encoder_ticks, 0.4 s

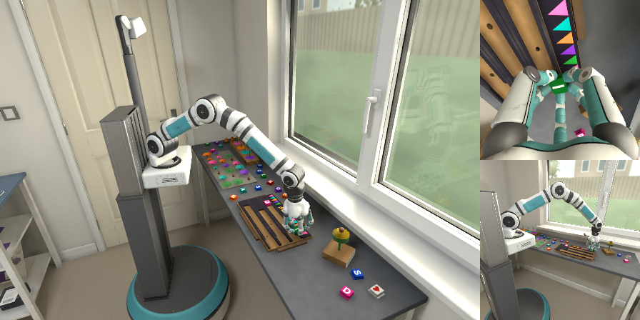R joints 36 52 76 7 48 15, 610 -376 51, 12 3 -99, 55 -84 4, 28, tips 0 -22 147, 19 -6 146, 12 17 145, -13 19 147, -22 -7 147. Torso joints 647. Base. Camera 322 -1225 776, 7 90 -42, 99 -11 -6
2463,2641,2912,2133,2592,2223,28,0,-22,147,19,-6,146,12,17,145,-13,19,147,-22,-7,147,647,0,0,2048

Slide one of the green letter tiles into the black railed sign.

2468,2643,2913,2108,2596,2243,13,-1,-13,143,15,-10,145,9,17,144,-9,7,141,-8,-2,139,647,0,0,2048
